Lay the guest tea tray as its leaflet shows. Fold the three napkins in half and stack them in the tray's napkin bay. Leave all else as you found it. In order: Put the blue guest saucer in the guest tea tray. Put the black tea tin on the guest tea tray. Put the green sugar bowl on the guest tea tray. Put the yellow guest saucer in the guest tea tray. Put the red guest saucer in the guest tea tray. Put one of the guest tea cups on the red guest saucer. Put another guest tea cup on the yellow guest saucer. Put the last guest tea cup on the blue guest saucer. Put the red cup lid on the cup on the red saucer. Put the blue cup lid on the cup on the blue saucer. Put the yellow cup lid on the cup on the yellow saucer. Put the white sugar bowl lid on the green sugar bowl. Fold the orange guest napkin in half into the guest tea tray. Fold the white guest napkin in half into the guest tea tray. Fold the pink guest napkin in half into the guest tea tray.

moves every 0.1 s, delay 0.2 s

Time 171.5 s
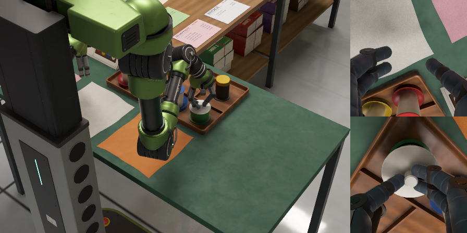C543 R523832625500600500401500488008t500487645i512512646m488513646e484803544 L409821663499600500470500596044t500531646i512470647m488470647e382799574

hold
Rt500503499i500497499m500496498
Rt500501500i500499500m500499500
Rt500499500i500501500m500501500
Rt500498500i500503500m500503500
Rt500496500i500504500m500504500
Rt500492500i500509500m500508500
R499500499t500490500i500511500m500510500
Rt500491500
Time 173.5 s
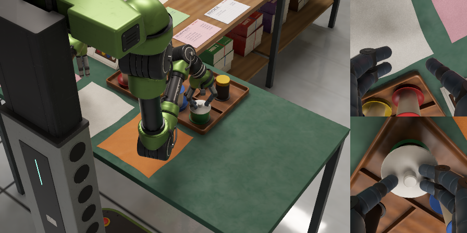C543 R523832625500600500401500488024t500479644i512520645m488521645e484803544 L409821663499600500470500595044t500531646i512470647m488470647e382799574

R500478499e500480500 L500478499e500480501
R500470499e500474501 L499470499e501475502
R499466499e500472501 L499466499e501473503
R499468499e500472501 L499468499e501473502
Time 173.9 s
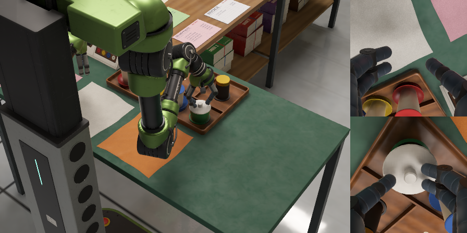C543 R523829625500600500401500488033t500475645i512524647m488524646e484800544 L409817663499600500470500595044t500531646i512470647m488470647e382797574

R499470499e500473500 L500471499e501473501
R500473499e500473500 L500473499e500473500
R500476500e500473499 L500476499e499472499
R500483499e499477498 L500483499e499476497
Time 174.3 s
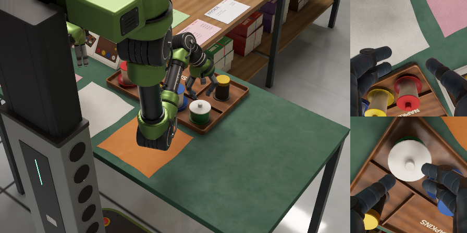C543 R523818625500600500401500488033t500474645i512525647m488525646e484791544 L408807663499600500470500596044t500531646i512470647m488470647e382788574

hold
hold
hold
hold
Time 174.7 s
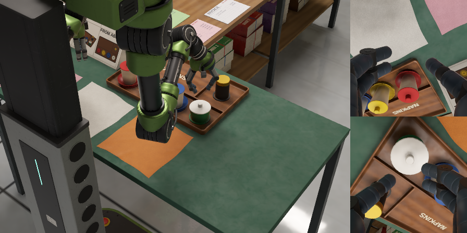C543 R523812625500600500401500488033t500474645i512525647m488525646e484783544 L409801663499600500470500595044t500531646i512470647m488470647e382780574

R497500495500497500500t500499500i500501500 L504501494500503500500
R493501489500495500500t500498500i500502500m500502500 L509505488500506500500
R489503480501491500500 L515510479500510500500
R485504474501489500500t500497500i500503500m500503500 L520514473500513500500
